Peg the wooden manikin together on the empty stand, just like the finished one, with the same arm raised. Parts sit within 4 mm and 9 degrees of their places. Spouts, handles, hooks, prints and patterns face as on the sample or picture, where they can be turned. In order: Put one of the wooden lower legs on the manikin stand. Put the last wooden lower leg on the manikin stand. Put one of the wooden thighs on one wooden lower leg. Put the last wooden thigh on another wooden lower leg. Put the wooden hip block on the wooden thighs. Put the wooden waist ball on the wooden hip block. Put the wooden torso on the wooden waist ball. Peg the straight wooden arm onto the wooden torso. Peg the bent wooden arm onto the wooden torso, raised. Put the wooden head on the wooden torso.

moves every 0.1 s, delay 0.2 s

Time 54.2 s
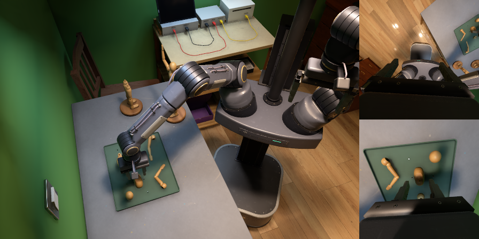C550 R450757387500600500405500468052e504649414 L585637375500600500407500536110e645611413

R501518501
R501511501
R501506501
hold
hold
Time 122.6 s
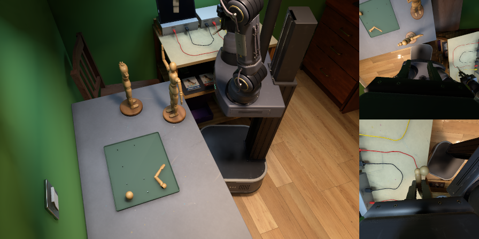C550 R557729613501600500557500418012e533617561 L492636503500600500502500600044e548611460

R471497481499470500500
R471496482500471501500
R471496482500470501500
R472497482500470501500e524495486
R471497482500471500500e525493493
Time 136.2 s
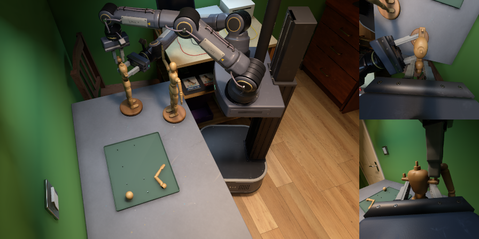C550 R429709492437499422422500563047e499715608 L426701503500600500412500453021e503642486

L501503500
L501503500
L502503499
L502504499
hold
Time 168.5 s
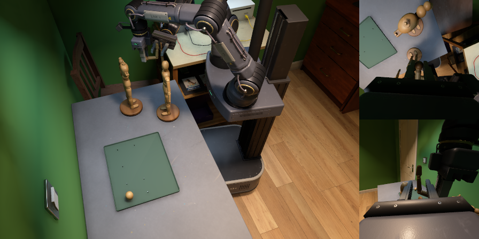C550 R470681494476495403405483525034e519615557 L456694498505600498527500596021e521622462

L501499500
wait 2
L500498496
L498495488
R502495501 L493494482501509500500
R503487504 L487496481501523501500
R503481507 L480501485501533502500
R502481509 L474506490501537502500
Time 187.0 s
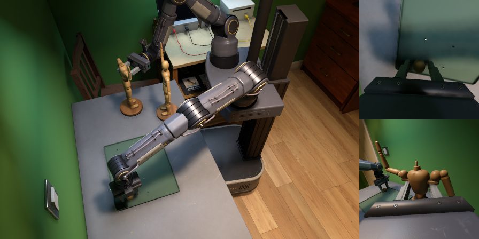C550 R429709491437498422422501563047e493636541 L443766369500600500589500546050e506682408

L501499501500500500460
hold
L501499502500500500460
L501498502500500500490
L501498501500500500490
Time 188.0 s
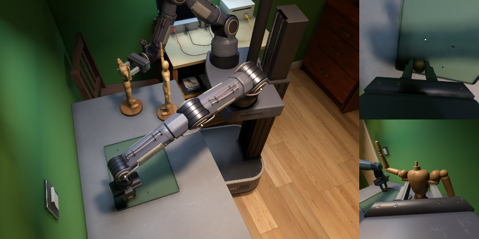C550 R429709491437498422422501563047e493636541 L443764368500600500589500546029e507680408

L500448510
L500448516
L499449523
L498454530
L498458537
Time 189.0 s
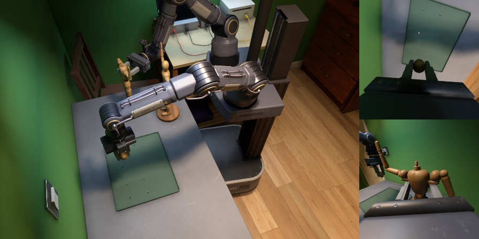C550 R429709491437498422422501563047e493636541 L440719394500600500589500546029e514645420

L496467546
L496468546
L497468546
L497468546
L496468546
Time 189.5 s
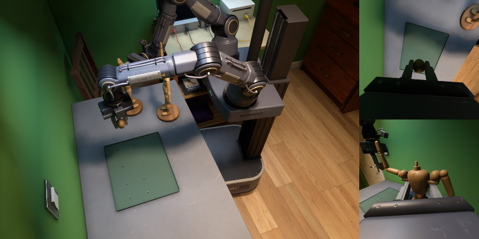C550 R429709491437498422422501563047e493636541 L438702419500600500589500546029e516635430

L496468546
L497468546
L497469546
L497471547
L496472548
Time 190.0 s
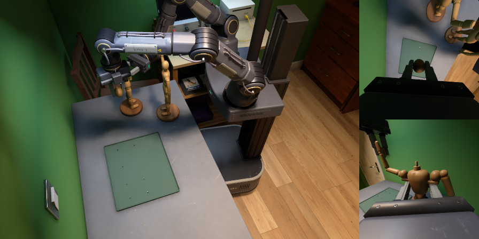C550 R429709491437498422422501563047e493636541 L436685443500600500589500546029e514632442

L496475549
L496479551
L496485553
L496491554
L497502550
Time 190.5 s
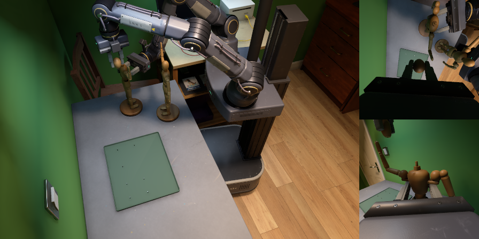C550 R429709491437498422422501563047e493636541 L433671470500600500589500546029e506635459

L498517544
L498529532500500500500
L499536519
L501533509
L502524503
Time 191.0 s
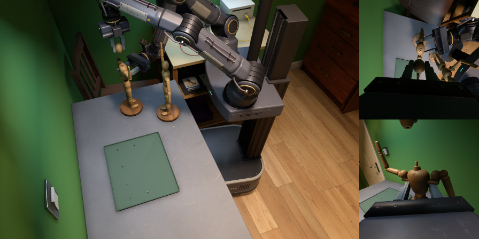C550 R429709492437498422422501563047e493636541 L430679493500600499589500546029e503638468

L501514500
L501506499
hold
hold
hold
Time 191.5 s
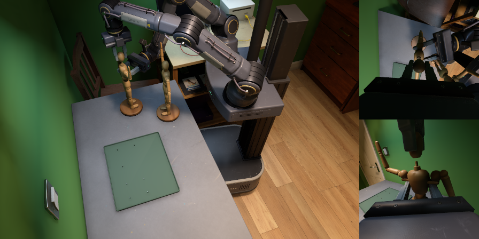C550 R429709492437498422422501563047e493636541 L430689495500600500589500546029e503638466

hold
hold
L501500499
L502500498
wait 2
L501499500
hold
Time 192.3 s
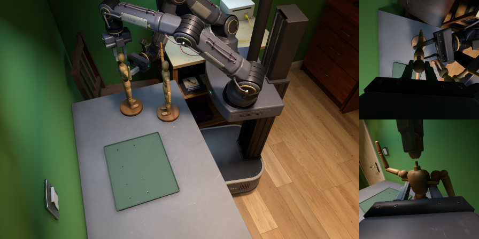C550 R429709492437498422422501563047e493636541 L431689494500600500589500546029e504637466

L501501500
L502502500
L502502500
L501502500
L501503500
L501503500
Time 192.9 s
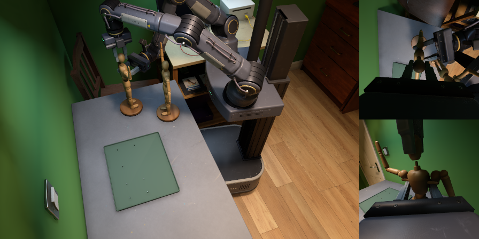C550 R429709492437498422422501563047e493636541 L431690494500600500589500546029e504637466

L501502499
L502503499
hold
hold
hold
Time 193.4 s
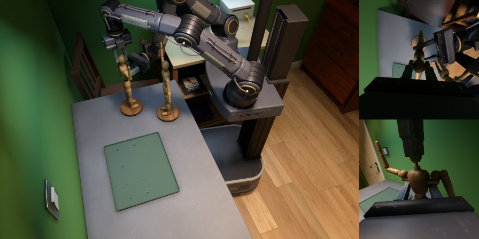C550 R429709492437498422422501563047e493636541 L431691494500600500589500546029e504637465

L501504500
L501506500
L501508499
L502508499
L502508499
L501508499
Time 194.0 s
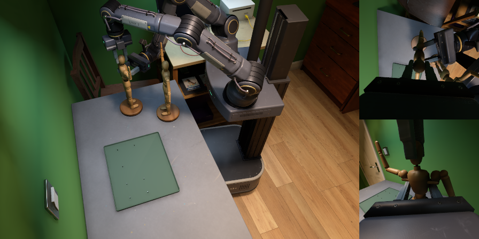C550 R429709492437498422422501563047e493636541 L431693494500600500589500546029e504637465

L501505500
L501503500
L501501500
L501499501
L502498501
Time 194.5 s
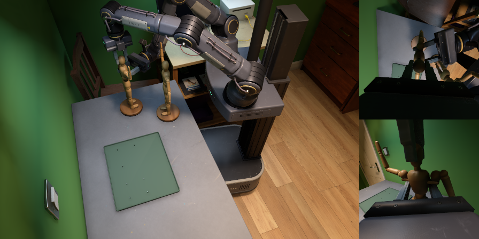C550 R429709492437498422422501563047e493636541 L431693494500600500589500546029e504637465

hold
hold
R501499500500500500500
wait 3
R501499500500500500516 L502498500500500500523
hold
hold
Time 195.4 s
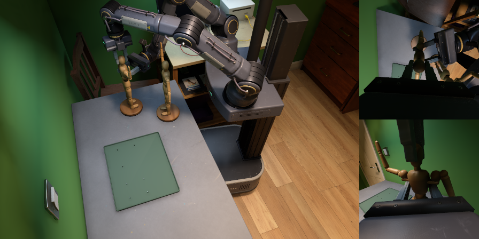C550 R429709492437498422422501563047e493636541 L431693494500600500589500546029e504637465

hold
hold
hold
hold
hold
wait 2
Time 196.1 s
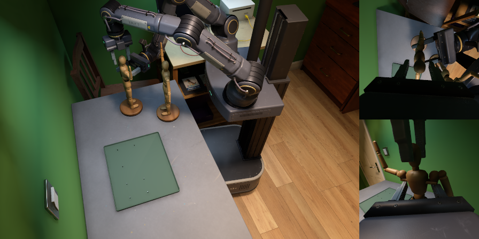C550 R429709492437498422422501563063e493636541 L431693494500600500589500546052e504637465

R502500500 L501496500
R502502501 L501488500
R505503504 L504479501
R510502511 L510470505
R516500519 L518467508
R522500526 L525470512
R525500529501500500500 L529475514
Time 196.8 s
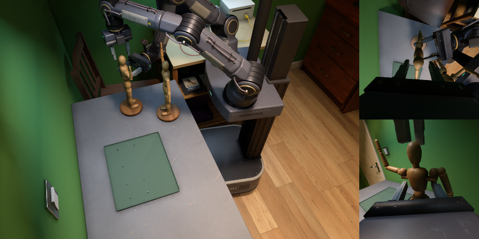C550 R431710495437498422422501563063e493636543 L433683496500600500589500546052e506634467

R525500529 L530480515
R522500526500500500500e499498510 L527486513
R517500519 L521491510
R511500512 L513495505
L507498502
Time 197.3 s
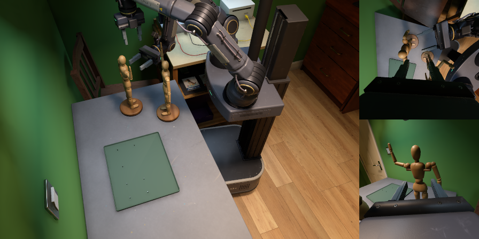C550 R444710510437499422422501563063e493634550 L447672503500600500589500546052e516625466

hold
R501499499
hold
hold
hold
hold
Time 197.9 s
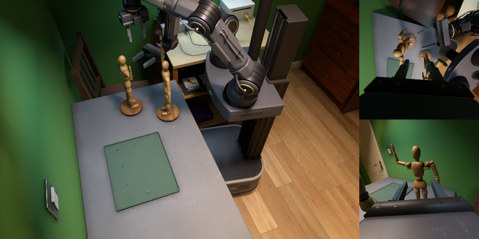C550 R445710512437499422422501563063e493634551 L450671504500600500589500546052e517625466

hold
R496498493500500500493
R491498485
R485498478501500501500
R482499474
R482498475501500501500
R484498477
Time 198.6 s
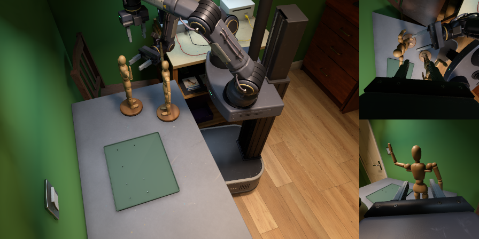C550 R439710503437499422422500563056e493634547 L449671504500600500589500546052e517625466

R485499480e500505487
R486499481
R488499485
R492499490
R495499496
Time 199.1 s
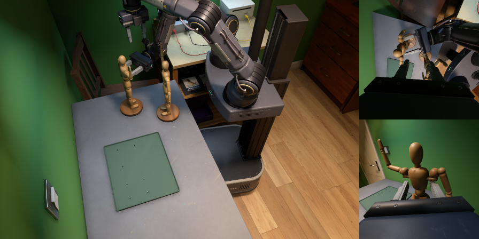C550 R430709492437499422422499563056e493636541 L449671504500600500589500546052e517625466

R498499500
R499499502
R499499502
R499499501
R499499501
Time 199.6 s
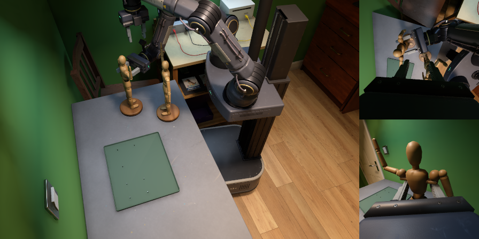C550 R428709492437499422422499563056e493637541 L450671504500600500589500546052e517625466

hold
hold
R502499499
R505499499
R511500506
R516500515
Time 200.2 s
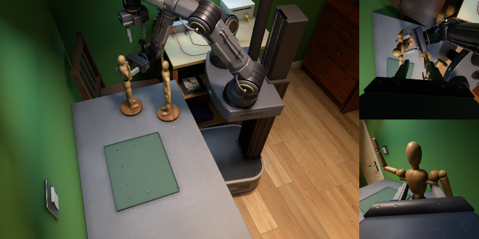C550 R428709492437499422422499563056e493637541 L449671504500600500589500546052e517625466

R520499524
R524499529e501495511
R526500531
R525500528
R519500522
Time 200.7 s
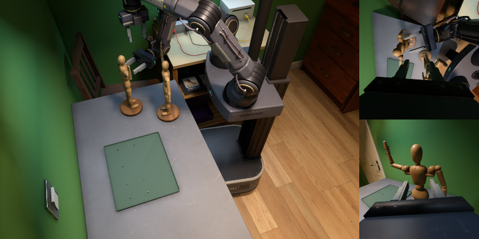C550 R438709503437499422422499563056e494634547 L450671504500600500589500546052e517625466

R513499514
R507499507
hold
hold
hold
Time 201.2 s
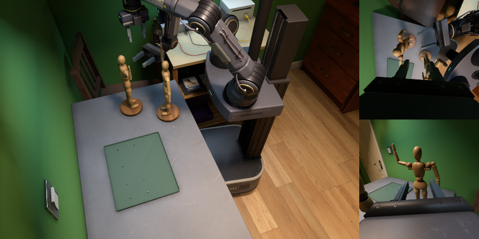C550 R445710512437499422422499563056e493633551 L449671504500600500589500546052e517625466

hold
hold
hold
hold
hold
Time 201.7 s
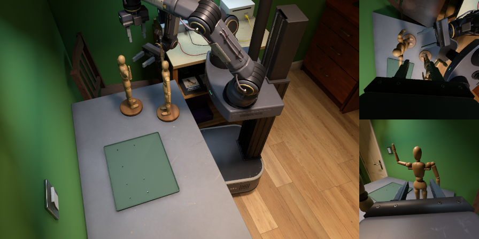C550 R445710512437499422422499563056e493633551 L449671504500600500589500546052e517625466

hold
hold
hold
hold
hold
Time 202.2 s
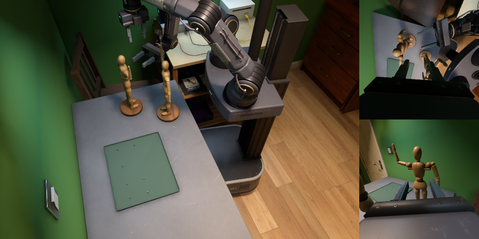C550 R445710512437499422422499563056e493633551 L449671504500600500589500546052e517625466

done
